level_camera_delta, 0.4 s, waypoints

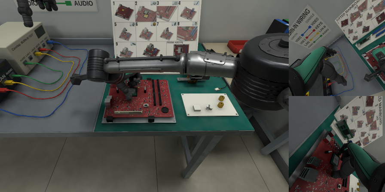R -43 377 390, 37 93 -1, 7 -2 100, 23, tips 16 20 107, 17 73 107, 7 43 74, -10 41 66, -21 39 60. L -243 104 377, 0 100 0, 2 0 -100, 96, tips 15 12 123, 21 -106 124, 4 -106 125, -12 -107 122, -28 -104 102. Base. Camera 403, 0 72 70, 100 -1 0

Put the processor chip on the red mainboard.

R503475500500501500490t501510496i501492497m500500498r500500499l500500498 L500500501 B500500500
